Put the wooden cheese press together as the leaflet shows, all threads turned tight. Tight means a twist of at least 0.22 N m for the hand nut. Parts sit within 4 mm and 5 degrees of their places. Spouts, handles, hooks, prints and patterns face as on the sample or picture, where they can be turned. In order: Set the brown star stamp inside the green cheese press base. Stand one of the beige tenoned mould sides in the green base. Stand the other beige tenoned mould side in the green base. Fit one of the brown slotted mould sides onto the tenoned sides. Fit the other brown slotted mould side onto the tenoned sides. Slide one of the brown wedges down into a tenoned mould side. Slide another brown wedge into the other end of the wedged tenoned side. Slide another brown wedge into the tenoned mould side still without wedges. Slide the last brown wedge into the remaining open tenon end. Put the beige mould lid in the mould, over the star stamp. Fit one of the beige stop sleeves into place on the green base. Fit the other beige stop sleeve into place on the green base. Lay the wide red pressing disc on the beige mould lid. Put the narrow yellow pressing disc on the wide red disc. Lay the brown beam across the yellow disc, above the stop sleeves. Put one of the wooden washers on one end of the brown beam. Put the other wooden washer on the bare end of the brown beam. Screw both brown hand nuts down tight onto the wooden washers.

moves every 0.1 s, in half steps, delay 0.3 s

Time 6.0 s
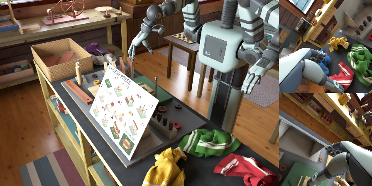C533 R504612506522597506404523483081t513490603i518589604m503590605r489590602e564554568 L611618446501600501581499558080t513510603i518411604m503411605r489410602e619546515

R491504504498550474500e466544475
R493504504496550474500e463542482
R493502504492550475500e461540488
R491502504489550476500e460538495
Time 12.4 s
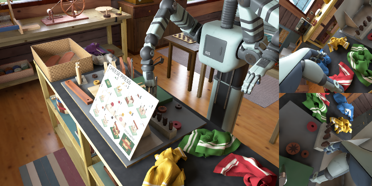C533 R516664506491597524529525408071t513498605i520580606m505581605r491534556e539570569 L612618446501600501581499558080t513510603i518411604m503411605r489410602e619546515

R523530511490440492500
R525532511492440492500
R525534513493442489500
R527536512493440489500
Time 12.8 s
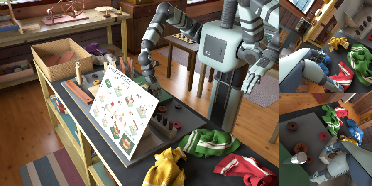C533 R520670506488598513562518424071t513498605i520580606m505581605r491534556e536575569 L611618446501600501581499558080t513510603i518411604m503411605r489410602e619546515

R528538514493440489500
R530540516495442489500
R532542515497446488500
R530538514500454490500
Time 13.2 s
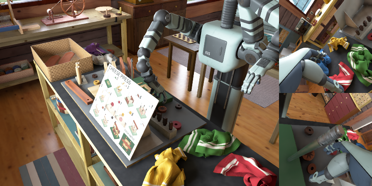C533 R526678508493600502592507461071t513498605i520580606m505581605r491534556e532586564 L611618446501600501581499558080t513510603i518411604m503411605r489410602e619546515

R523530511501466494500
R514516507500482498500
hold
R503498503500500500500
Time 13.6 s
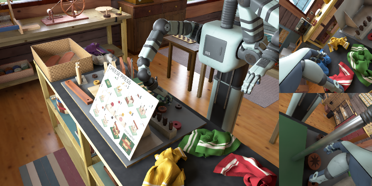C533 R532686511500600500600500494071t513498605i520580606m505581605r491534556e532595559 L611618446501600501581499558080t513510603i518411604m503411605r489410602e619546515

hold
R500502502t500501500m500498500
R502516498500500500500t500504500i500497500m500495500
R503528497500498500500
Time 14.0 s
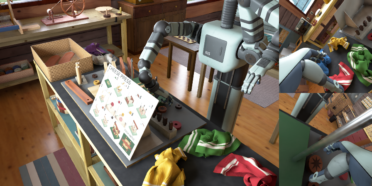C533 R533687511500600500600500497071t513498605i520580606m505581605r491534556e532596559 L612618446501600501581499558080t513510603i518411604m503411605r489410602e619546515

R502532500i500497500m500495500
R500530500t500503500i500497500m500495500
R500518502t500503500i500497500m500495500
Ri500497500m500495500
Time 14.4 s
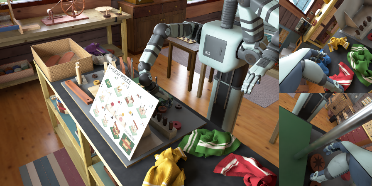C533 R533691510500600501600500498064t513501605i520578606m505577605r491534556e532599558 L612618446501600501581499558080t513510603i518411604m503411605r489410602e619546515

Rt500503500i500497500m500495500
Rt500503500i500497500m500495500
Ri500497500m500495500
R502498502t500503500i500497500m500495500
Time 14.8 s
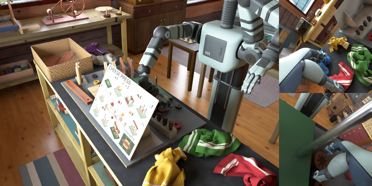C533 R533694510500600500600500498055t513504605i520574606m505570605r491534556e532602557 L612618446501600501581499558080t513510603i518411604m503411605r489410602e619546515

Rt500503500i500497500m500495500
R500498502i500496500m500495500
Rt500499500m500499500
R500498502i500496500
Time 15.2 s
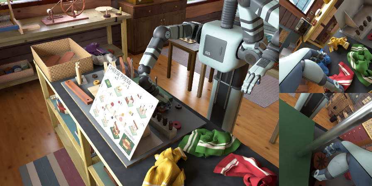C533 R533694510500600500600500498049t513507605i520571606m505565605r491534556e532602557 L612618446501600501581499558080t513510603i518411604m503411605r489410602e619546515

Ri500495500
Rt500499500i500495500
Ri500494500
Ri500499500m500499500
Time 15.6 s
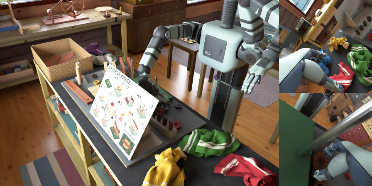C533 R533694510500600500600500498047t513506605i520566606m505564606r491534556e532602557 L612618446501600501581499558080t513510603i518411604m503411605r489410602e619546515

Rt500507500i500498499m500496499r500500499
Rt501514499i500496499m500494498r500500497
Rt501516499i499494499m500493498
Ri499493499
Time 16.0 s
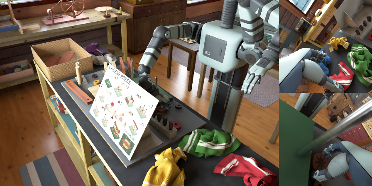C533 R533694510500600500600500498046t513505605i520563606m505563605r491534556e532602557 L612618446501600501581499558080t513510603i518411604m503411605r489410602e619546515

R500482502t500515498i499491498m500492498r500500498
R500458502r500500498
R502440502r500500498
R503432503i499492499r500500498
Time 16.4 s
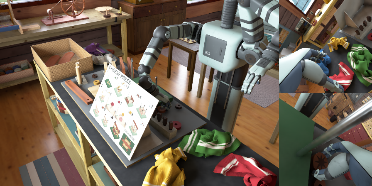C533 R533693510500600500600500498043t513508605i520563605m505562605r491534553e532601557 L611618446501600501581499558080t513510603i518411604m503411605r489410602e619546515

R505430505
R510432506500504500500t501516499r500501498
R524432517500510500500
R539428530500518500500
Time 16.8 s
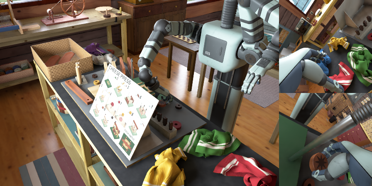C533 R533680510500600500600500497042t513507604i520562605m505561605r491534550e533592560 L612618446501600501581499558080t513510603i518411604m503411605r489410602e619546515

R546428549500524500500r500501498e519408557
R539436567500528500500e518412570
R522452579500530498500e516428572
R501472586500530498500e509446570
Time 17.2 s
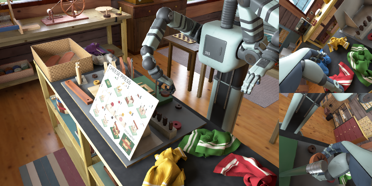C533 R539667514500600500599500488042t513507605i520562605m505561605r491535549e536580564 L611618446501600501581499558080t513510603i518411604m503411605r489410602e619546515

R476494587500532498500
R454508588500536500500
R438524581502538500500
R430534571502538500500
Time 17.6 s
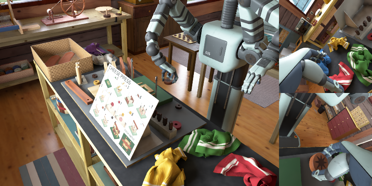C533 R541659532500600499593500464042t513507605i520562605m505561605r491536547e539562583 L612618446501600501581499558080t513510603i518411604m503411605r489410602e619546515

R423544560500536500500
R420550546500536500500
R420556534500532500500
R419562522500528502500
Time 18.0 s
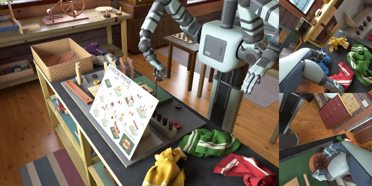C533 R527665547501600500580499440042t513507605i520562605m505561605r491536547e533564594 L611618446501600501581499558080t513510603i518411604m503411605r489410602e619546515

R431556513500522502500
R446544508500516502500
R468528503500508500500
hold
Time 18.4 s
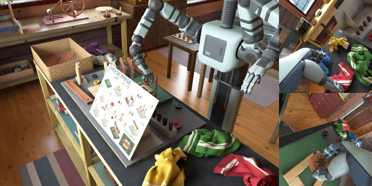C533 R512676552501600500567499426042t513507605i520562605m505561605r491536547e526572598 L611617446501600500581499558080t513510603i518411604m503411605r489410602e619546515

hold
R504496499500500502500t502516499r500501500
hold
hold
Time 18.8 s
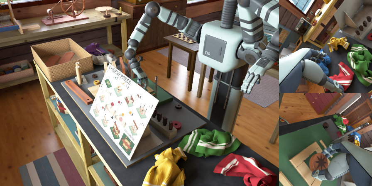C533 R506682553501600500563499422042t513507605i520562605m505561605r491536547e521580598 L611617446501600500581499558080t513510603i518411604m503411605r489410602e619546515

R505506497
R511516493
R511522493502498500500
R507522496
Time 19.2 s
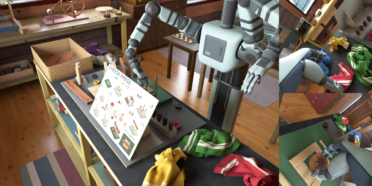C533 R506682553500600500563500422042t514507605i520562605m505561605r491536547e521579598 L611617446501600500581499558080t513510603i518411604m503411605r489410602e619546515

R502514500
hold
hold
R502500502
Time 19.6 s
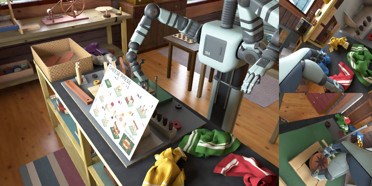C533 R507686552501600501564500423042t514507605i520562605m505561605r491536547e520582596 L611618446501600500581499558080t513510603i518411604m503411605r489410602e619546515

hold
hold
Rt500511499i500495499m500495499
Rt500503500i500498500m500499500
R502498502t500499500i500501500m500501500
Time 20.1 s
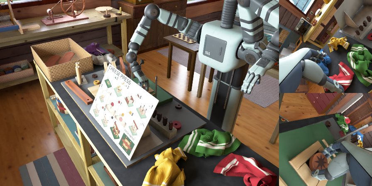C533 R507686552501600501564500423042t514507605i520562605m505561605r491536547e520582596 L611617446501600500581499558080t513510603i518411604m503411605r489410602e619546515

hold
Rt500499500i500501500m500501500
R502496500i500501500m500501500
R502474500t500497500i500504500m500504500
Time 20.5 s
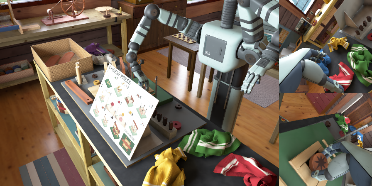C533 R507686552501600501564500423045t513505605i520564605m505563605r491536547e520582596 L611618446501600500581499558080t513510603i518411604m503411605r489410602e619546515

R500450500t500494500i500510500m500509500r500499503
R497436503i500511500m500512500r500498505
R491432504500504500500t499497500m500509500r500498506
R475424508500518500500t499501500r500499505
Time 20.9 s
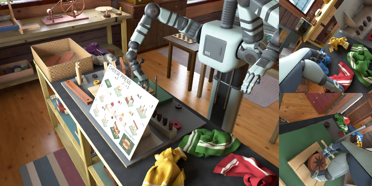C533 R507681552500600501564500423052t513503605i520568606m505567605r491536548e522579597 L611618446501600500581499558080t513510603i518411604m503411605r489410602e619546515

R457414512500532500500
R445414518500544500500t500503500r500500502
R436420525498552500500
R431430530500556500500
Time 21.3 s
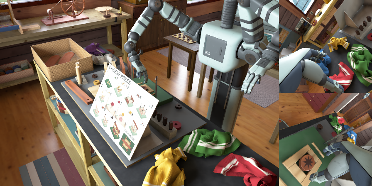C533 R503668553500600501557501418063t513500605i520575606m505575605r491534554e525573601 L611618446501600501581499558080t513510603i518411604m503411605r489410602e619546515

R430444534500556500500t500501500
R431464542500558500500
R433482548500558500500
R436498553500558502500e503506534
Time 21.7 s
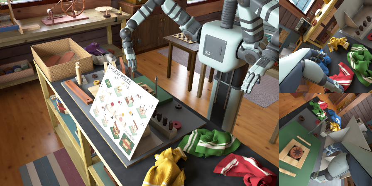C533 R489653558501600501523500403061t513502605i520576605m505576605r491534555e530566612 L611617446501600500581499558080t513510603i518411604m503411605r489410602e619546515

R441508558500556502500
R448518561500556502500
R450524560500558502500
R454528561500558500500
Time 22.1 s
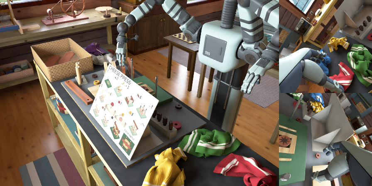C533 R473650570501600500476500403061t513503605i520576605m505576605r491534555e532567622 L611618446501600501581499558080t513510603i518411604m503411605r489410602e619546515

R455530563500558500500
R453532566500558502500
R454534568500558502500
R451534572500558502500
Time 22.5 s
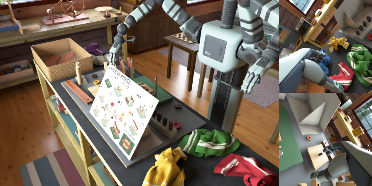C533 R464655581501600500443500418061t513503605i520576605m505576605r491534555e532568625 L611617446501600500581499558080t513510603i518411604m503411605r489410602e619546515

R448534579502556500500
R446532580502552500500
R448530577500546502500
R455524565500534502500
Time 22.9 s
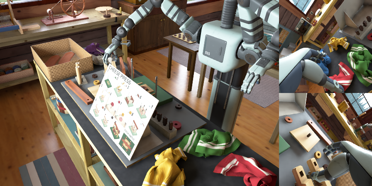C533 R452663598500600500412500452061t513503605i520576605m505576605r491534555e528573627 L611617446501600500581499558080t513510603i518411604m503411605r489410602e619546515

R468516548500522500500
R485506526500512500500
R498500509
hold
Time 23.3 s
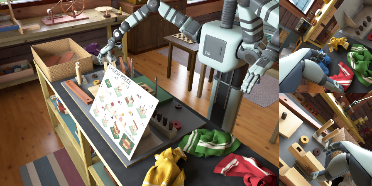C533 R442669612501600500403501477061t513503605i520576605m505576605r491534555e524580628 L611617446501600500581499558080t513510603i518411604m503411605r489410602e619546515

hold
hold
hold
R503498497
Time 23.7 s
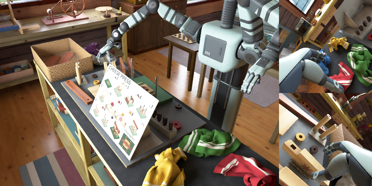C533 R442669613500600500402500479061t513503605i520576605m505576605r491534555e524581628 L611617446501600500581499558080t513510603i518411604m503411605r489410602e619546515

hold
R503496497
hold
hold
hold
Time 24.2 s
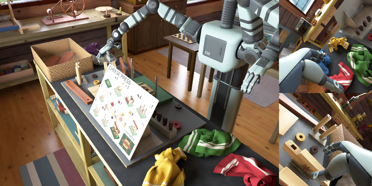C533 R442670613500600500402500479061t513503605i520576605m505576605r491534555e524581628 L611617446501600500581499558080t513510603i518411604m503411605r489410602e619546515

Rt500503500i500497500m500497500
R504500499t500506500i500494500m500493500
R506516499500498502500t500509500i500491500m500490500
R508532500t500503500i500498500m500499500
R508542500t500505500i500498500m500498500
R504538501t499500500i500499500m500498500
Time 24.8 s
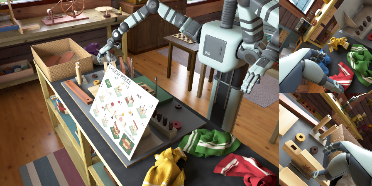C533 R442671613500600500402500478050t513508605i520570606m505570605r491534555e524581628 L611617446501600500581499558080t513510603i518411604m503411605r489410602e619546515

R504524499t500503500i500495500m500495500
Rt500504500i500495500m500495500
R504498499m500497500
Rt500505499i500498499m500497499
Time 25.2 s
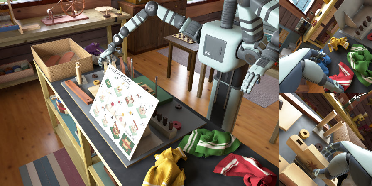C533 R442679613500600500402500478044t512510605i520567606m505567605r491534555e522586628 L611617446501600500581499558080t513510603i518411604m503411605r489410602e619546515

Rt500501500i500499500m500499500
Rt500501500m500501500
Rt500502500i500497500m500497500
Rt500505500i500495500m500495500
Ri500495500
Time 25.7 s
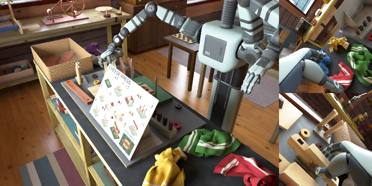C533 R442679613500600500402500478036t513515604i520564605m505563605r491534555e522586628 L611617446501600500581499558080t513510603i518411604m503411605r489410602e619546515

Rt500504500i500495500m500495500
Rt500504500i500495500m500495500
Rt500504500i500495500m500495500
Rt500504500i500495500m500495500
Rt500504500i500495500m500495500
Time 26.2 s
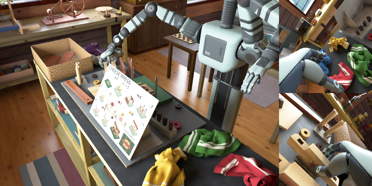C533 R442679613500600500402500478026t513520604i520558605m505558605r491534555e522586628 L611617446501600500581499558080t513510603i518411604m503411605r489410602e619546515

Rt500499500i500494500m500499500
Rt500505499i499498499m500498499
Rt501513496i499496498m500496498r500500498
Rt502521493i498493497m500492496
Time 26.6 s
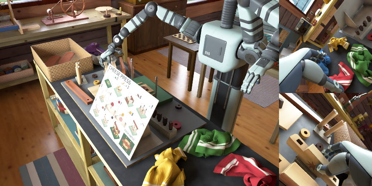C533 R442679613500600500402500478018t513523605i520553606m505553605r491534555e522586628 L611617446501600500581499558080t513510603i518411604m503411605r489410602e619546515

R502484500t502520493i499491497r500500498
R504458499i499490497m499490496r500500498
R505432493500496500500r500500498
R506420482500488500500r500500498
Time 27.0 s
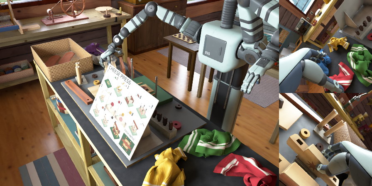C533 R442679613500600500402500478016t513524604i520552605m506552605r491534554e522586628 L611617446501600500581499558080t513510603i518411604m503411605r489410602e619546515

R514420462500476500500r500500498e521462502
R525424439500466500500
R540434421500458500500r500500498
R552444413500452502500
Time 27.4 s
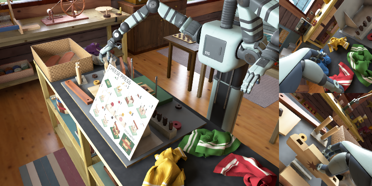C533 R443666611500600500404500472015t513525604i520552605m505552605r491534551e526577628 L611617446501600500581499558080t513510603i518411604m503411605r489410602e619546515

R562456410500446500500
R566464411500442500500r500501498
R569474413500440500500
R571482415500440500500
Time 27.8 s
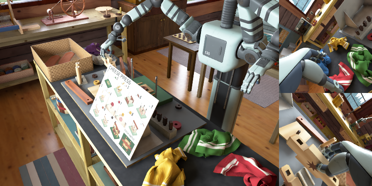C533 R451653594499600500417500444015t513525604i520552605m505552605r491534549e531569626 L611618446501600500581499558080t513510603i518411604m503411605r489410602e619546515

R572488418500440500500
R573494422500440500500
R575500424500440500500
R580506427500440498500
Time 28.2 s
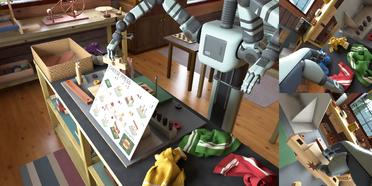C533 R465649576499600500448500414015t513525604i520552605m505552605r491535547e533565622 L611617446501600500581499558080t513510603i518411604m503411605r489410602e619546515

R582514428500440498500
R585520430498440500500
R588528435498442500500e487510458
R591538441500446500500e486512454
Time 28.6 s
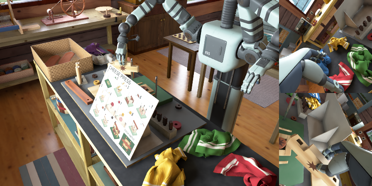C533 R478649562500600500484500401015t513525604i520552605m505552605r491535547e533564618 L611617446501600500581499558080t513510603i518411604m503411605r489410602e619546515

R589546449500452500500
R587552456500456500500
R579552466500464500500
R566544475500474500500
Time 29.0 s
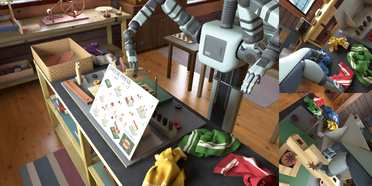C533 R498657547500600500530500405015t513525604i520552605m505552605r491535547e530566606 L611617446501600500581499558080t513510603i518411604m503411605r489410602e619546515

R542528487500486500500
R520512496
hold
R502498502
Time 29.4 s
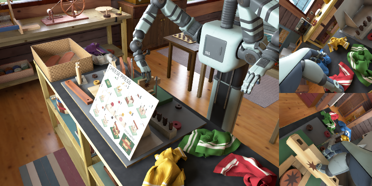C533 R513667540500600500552500414015t513525604i521552605m505552605r491535547e529568597 L611618446501600500581499558080t513510603i518411604m503411605r489410602e619546515

hold
R502502502500498500500
R501512504
R501520504500498498500
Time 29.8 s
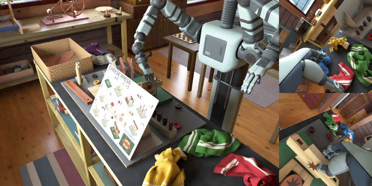C533 R514668540500600500552500415015t513525604i521552605m505552605r491535547e529569597 L611617446501600500581499558080t513510603i518411604m503411605r489410602e619546515

R500520502
R502514502
Ri498489496r500501499
hold
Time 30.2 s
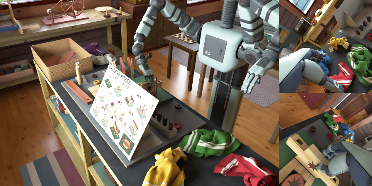C533 R514671540500600500553500415015t513525604i521552605m505552605r491535547e527570596 L611618446501600500581499558080t513510603i518411604m503411605r489410602e619546515

hold
R500498502
Rt501510497i499495498m500495498
Rt500501500i500500501m500500501
Rt500499500i500501500m500501500
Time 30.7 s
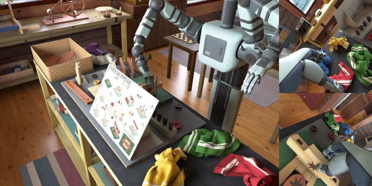C533 R515673540501600500553499415015t513524604i520552605m505552605r491536547e526572595 L611618446501600500581499558080t513510603i518411604m503411605r489410602e619546515

Ri500501500
Ri500501499m500501499
Rt500499500i500501500m500501500
R502486502t500495500i500505500m500506500r500500501
R502462502t500491500i500509500m500509500r500499504
